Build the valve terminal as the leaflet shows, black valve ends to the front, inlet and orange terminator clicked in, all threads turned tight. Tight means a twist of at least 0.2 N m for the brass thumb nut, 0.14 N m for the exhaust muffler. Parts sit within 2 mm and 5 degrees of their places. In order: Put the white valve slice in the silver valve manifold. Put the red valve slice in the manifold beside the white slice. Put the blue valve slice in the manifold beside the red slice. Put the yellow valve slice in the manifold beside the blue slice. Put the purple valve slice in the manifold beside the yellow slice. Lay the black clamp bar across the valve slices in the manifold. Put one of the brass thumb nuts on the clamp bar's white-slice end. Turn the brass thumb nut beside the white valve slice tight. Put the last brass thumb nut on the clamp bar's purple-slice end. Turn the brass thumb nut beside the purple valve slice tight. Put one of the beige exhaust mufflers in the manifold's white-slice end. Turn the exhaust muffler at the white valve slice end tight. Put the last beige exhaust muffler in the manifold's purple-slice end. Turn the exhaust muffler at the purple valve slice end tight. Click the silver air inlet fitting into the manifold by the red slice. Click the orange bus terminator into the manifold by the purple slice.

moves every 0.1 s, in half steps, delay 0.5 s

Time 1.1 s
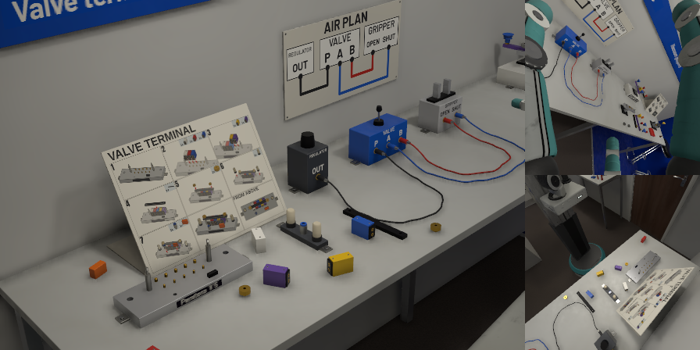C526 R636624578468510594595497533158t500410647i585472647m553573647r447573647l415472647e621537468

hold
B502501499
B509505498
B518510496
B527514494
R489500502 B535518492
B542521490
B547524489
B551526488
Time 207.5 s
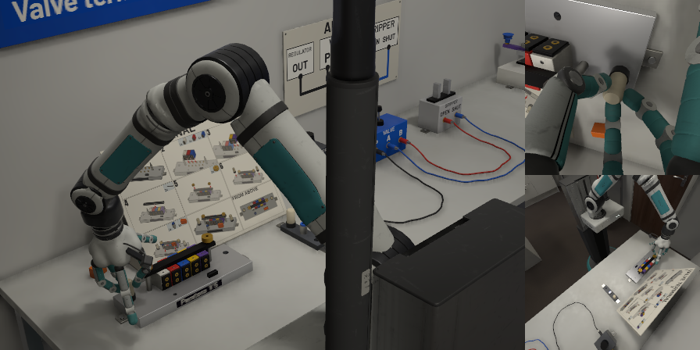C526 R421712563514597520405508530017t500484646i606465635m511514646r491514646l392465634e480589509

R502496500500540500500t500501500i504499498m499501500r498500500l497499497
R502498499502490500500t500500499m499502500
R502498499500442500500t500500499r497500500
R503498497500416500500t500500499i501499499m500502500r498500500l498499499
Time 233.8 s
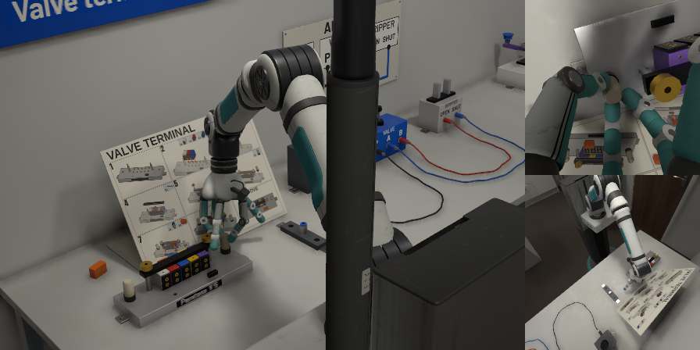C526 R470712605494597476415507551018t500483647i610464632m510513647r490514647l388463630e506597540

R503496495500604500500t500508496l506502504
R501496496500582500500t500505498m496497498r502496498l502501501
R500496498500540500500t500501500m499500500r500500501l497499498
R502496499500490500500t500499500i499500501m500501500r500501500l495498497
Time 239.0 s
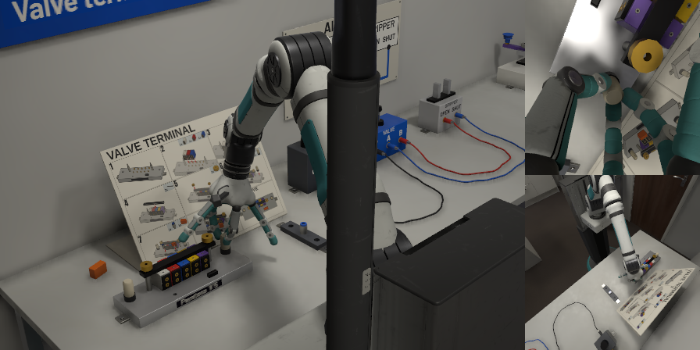C526 R470712605479597489483507598016t500484646i604466637m511513647r491514647l396466637e511590536

R502498500500432500500t500499500i504499497m501500500l497499498
R501498502500406500500m501501500r499501500
R500498502500396500500t500499500i504498497r499501500
R500498502500392500500t500498500m501502500r498502500
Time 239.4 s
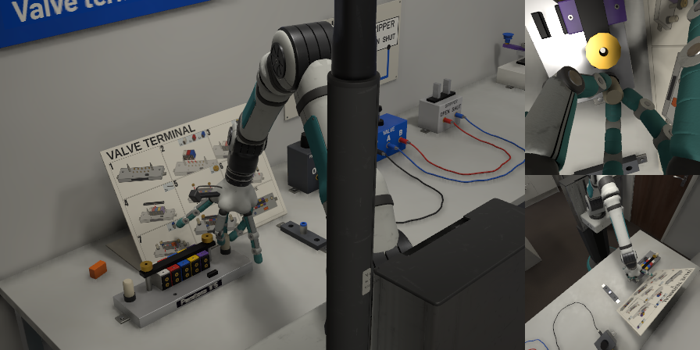C526 R470712604476597504544507589017t500484647i600468640m510513647r491514647l400467640e513585530

R500498502500390500500r499501500
R498498501500390500500i504499497l498499498
R496500499500390500500i504499497r499500500l496499496
R498500500500412500500t500504500i511497490m496496499r501496500l491497492
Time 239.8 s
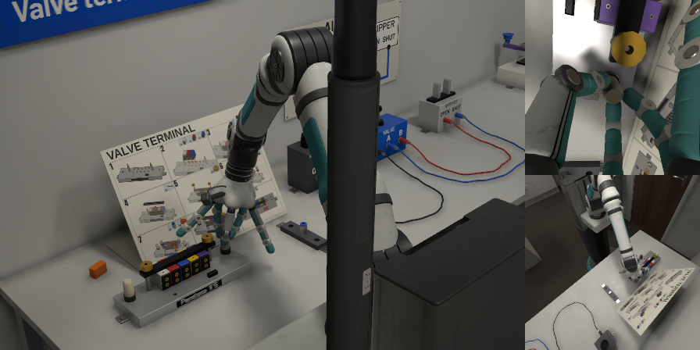C526 R470712605477597492494507600020t500482647i599468640m512514647r490516647l396466637e512588533

R500498498500456500500t500506500m495495499r503495500
R502498499502488500500
Rt500502499m499499499r501498499
Rt500505497i504498496m497496497r503496497l498499498
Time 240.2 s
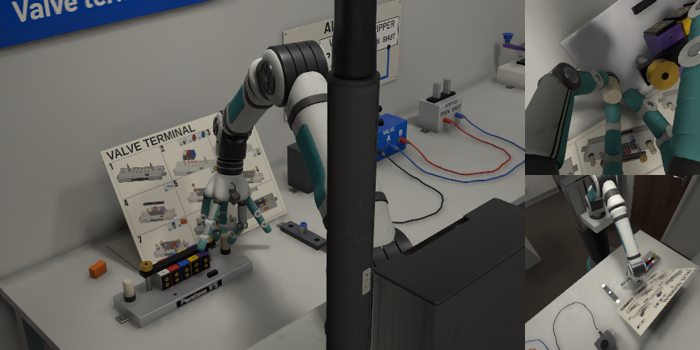C526 R470712605493597477416507554024t500480647i603467638m513516647r489517647l396466637e507596540

Rt500509495i501499499m495493495r505493495l502501501
Rt500511494i497501502m494491494r506491494l505502505
R502498499500522500500t500510494i495502504m494492495r506492495l507502506
R505496497500564500500i495502504l506502504
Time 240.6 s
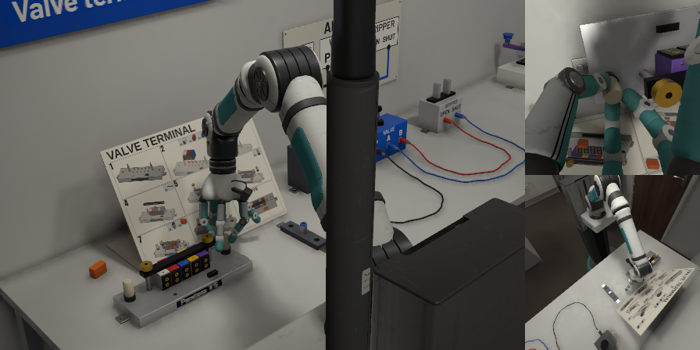C526 R470712605498597476407507535018t500483648i608465633m510514648r490514648l390464631e506597540

R505496497500596500500i497501502r505492495l505502504
R505496497500608500500l504501503
R505496495500610500500l505502504
R503496495500610500500i502499499l502501501
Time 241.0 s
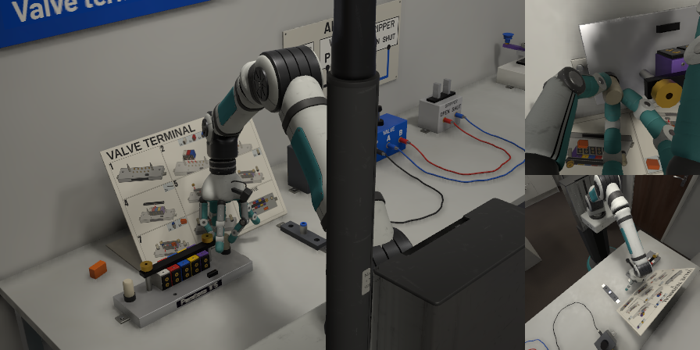C526 R470712605497597476408507538016t500484647i606466636m510513647r490514647l393466635e505597540

R503496495500608500500
R503496495500604500500
R501496496500588500500t500506497i501500500m496495497r503495497l500499500
R501496496500548502500t500502499i499501501m499499499r500499499l501500501
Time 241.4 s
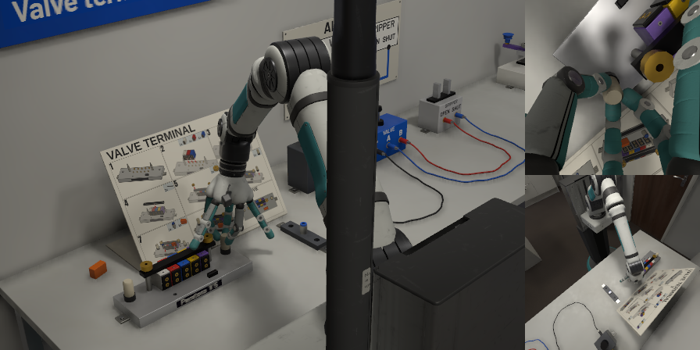C526 R470712605483597484455507589016t500484646i598468642m510513647r491514647l399467639e510593537

R502496499500502502500t500499500m500501500r499500500
R502496500500452500500r499500500
R501498502500414500500t500499500m500501500r499500500
R501498502500396500500r500501500
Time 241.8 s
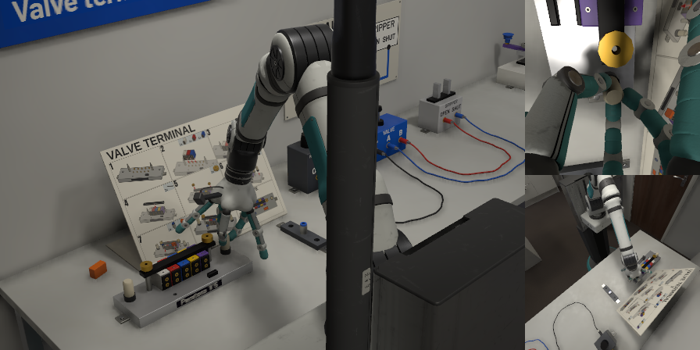C526 R470712604477597502539507592017t500484646i600467640m510513647r491514647l401468640e512585530

R500498502500392500500t500498500m502501500r499502500
R498498501498390500500t500498499
R498498501498390500500i500499500l499500499
R498500500500390500500t500499500i506497495l492498494
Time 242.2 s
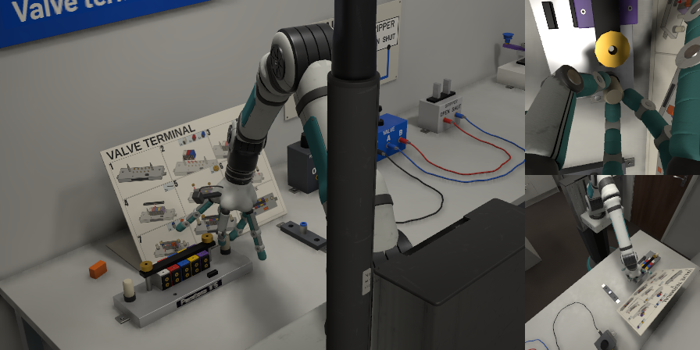C526 R470712604476597498521507597020t500483647i599468641m511515647r489515647l402468641e512586531

R498498500500398502500t500501500i514495488m497498499r501498499l485495488
R499498498500438500500t500504500m495495499r503495499
R500498498500480500500t500505500
R502498499t500504500m498498500r501498500
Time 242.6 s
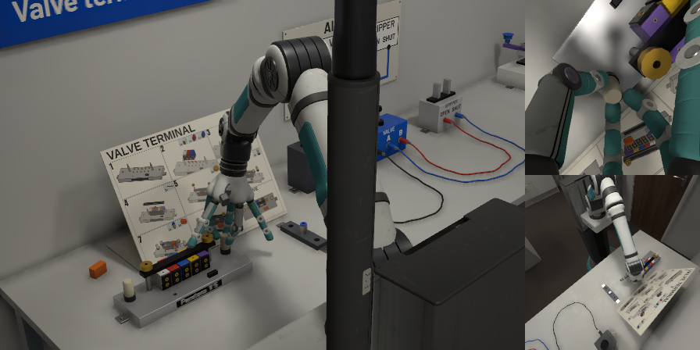C526 R470712605488597479434508575024t500480646i598468641m512515647r489517647l402468641e509595539

R502498499500508500500t500501499m499498499r501499499
R504500499500546500500t500504497i503499497m497495497r503496497l501500501
R505500497500588500500t500508495i499500500m494492495r505493495l505501504
R507498498500608500500t500509495i496501503m493493495r505492496l507502506
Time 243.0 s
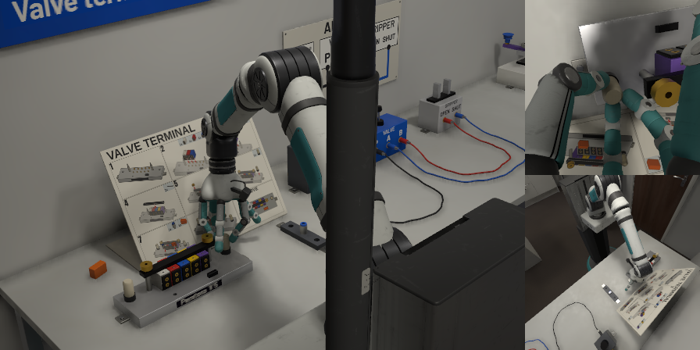C526 R470712605499597476407508536019t500482646i607465635m510514647r490515647l389464631e505598540

R505496495500610500500i495502504r504492496l506502505
R505496495500610500500i497501502l506502505
R505498495500610500500i499501501l506502505
R503498495500606500500l506502505
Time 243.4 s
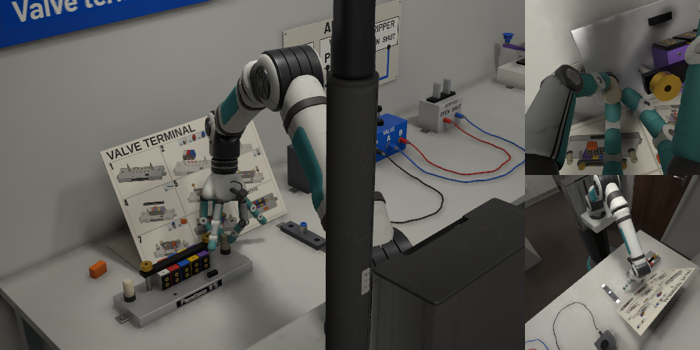C526 R470712605493597476418508556017t500483646i608465634m510512647r491514646l388463630e506597540

R503496495500600500500t500507497i501500499m494494496r503493497
R503496495500566500500t500503499m497498499r501497499l500501500
Rt500500499i499500500m500501500r500501500l496499497
R502498499500472500500t500500499
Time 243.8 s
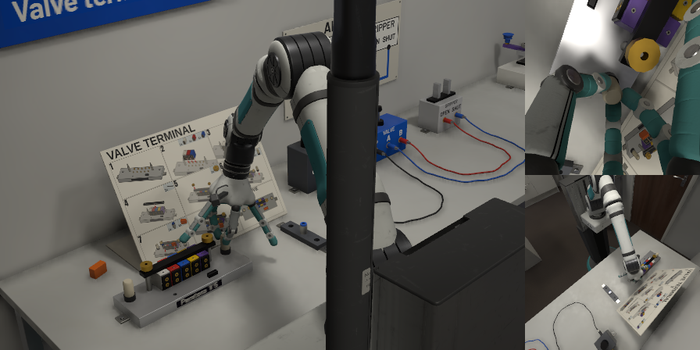C526 R470712605478597489486508599016t500484646i599468640m510512647r491514646l395466636e511590536

R502498500500426500500t500499499m500501499r499501499
R501498502500402500500t500499500m500500499l499499499
R499498504500394500500t500498500m501500499r499501500
R498500501500390500500
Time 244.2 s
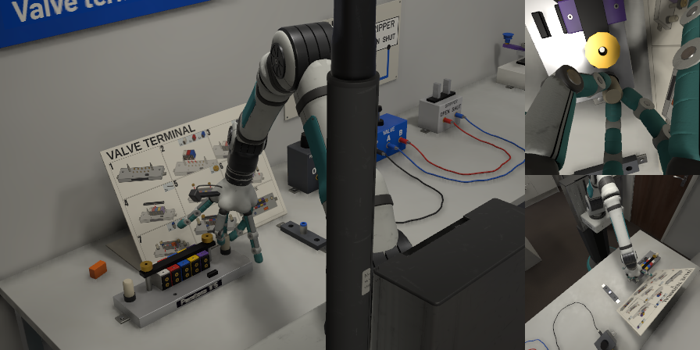C526 R470712604476597503543508590017t500483646i597469642m511513647r491514647l400468640e513585530

R498500500500390500500
R498498500500390500500t500501500
R498498501500392500500t500499501i508497495m499500500r499499500l497499497
R498498500500420500500t500502501i519494485m497497500r501497500l491498492
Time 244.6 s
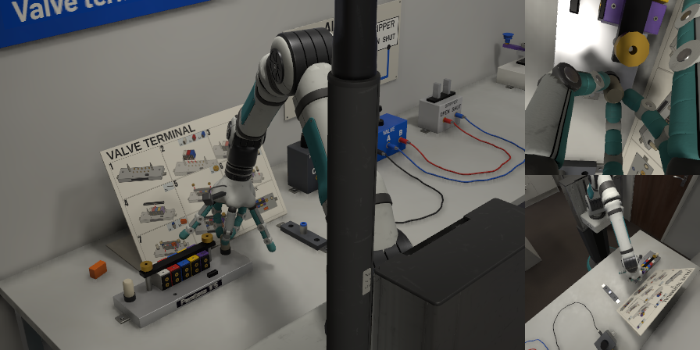C526 R470712605478597490489508599021t500482646i594469644m511515647r490515646l396466637e512588534

R499498498500464500500t500504501m496496500r502496500
Rm497496500r502496500
R502498499t500505500m500499499r500500499
Rt500503498i504499496m498496498r502497498l500499500
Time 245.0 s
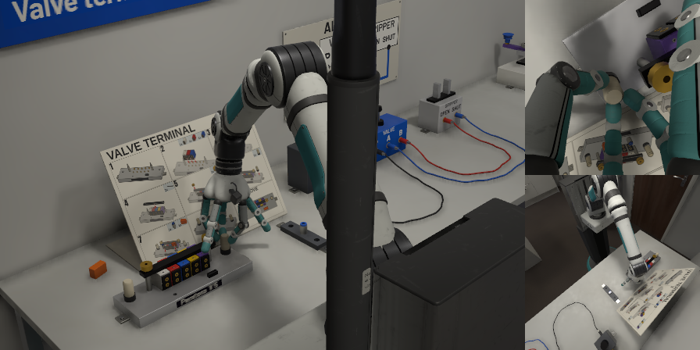C526 R470712605493597477419508558022t500481646i594469644m512515647r490516646l396466637e508595539

Rt500507496i501500499m495493496r505494496l504501503
Rt500509494i497501502m493490494r507491495l506502505
R502498499500528500500i495501504l506502505
R505498497500574500500i495502504l506502505
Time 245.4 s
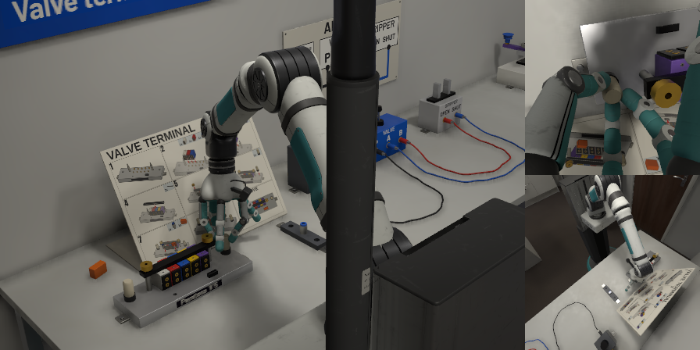C526 R470712605499597476407508535018t500483648i609465633m510514648r490514647l388464629e505598540

R507498498500602502500i497501502m494492495r505493496l506502505
R505498497500610502500i498501501m493493495l506502504
R505498495500610500500l506502504
R503496495500610500500l506502504
R503496495500606500500i503499498l507502504
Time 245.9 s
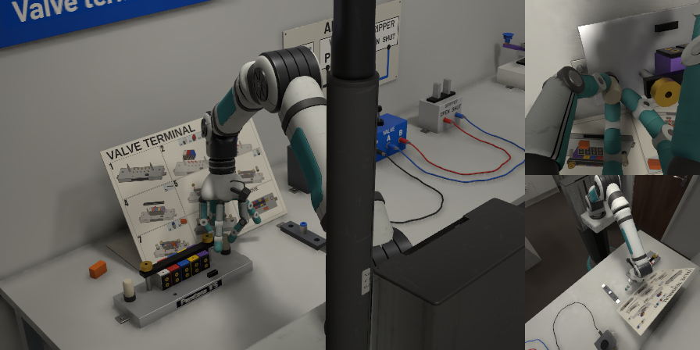C526 R470712605497597476410508543016t500484647i604466637m509513647r490514646l392465633e506597540

R503496495500602500500l507502504
R501498494500582500500t500505497i502499499m496496497r502496497l502501501
R501498496500542500500t500501500i499500500m499500500r500499500l496499498
R502500499500490500500t500499500i499500501m500501500r499500500
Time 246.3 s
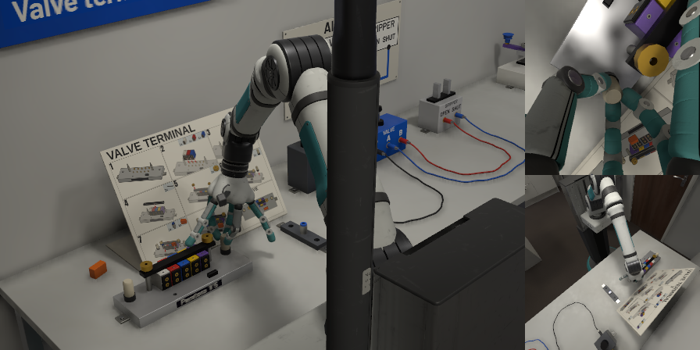C526 R470712605480597485468508595016t500484646i597469642m510513647r491514646l399467638e511591536

R502500500500440500500r499500500
R501500502500410500500t500499500m500501500r499501500
R499500504500396500500t500499500
R500498502500392502500t500497500i503499498m503502499r499503500l497499498
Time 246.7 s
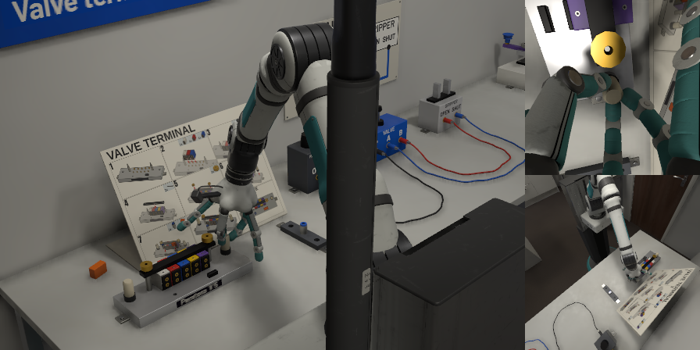C526 R470712604476597502540508591017t500484646i597469642m510513647r491514647l406469642e513585530

R500498502500390502500t500497499r499502500
R498498500502390500500t500499500i504499498l497499498
R496498499502390500500i508498494m500501500l493498495
R498498500500406500500t500502500i514496488m498498500r501497500l488496491
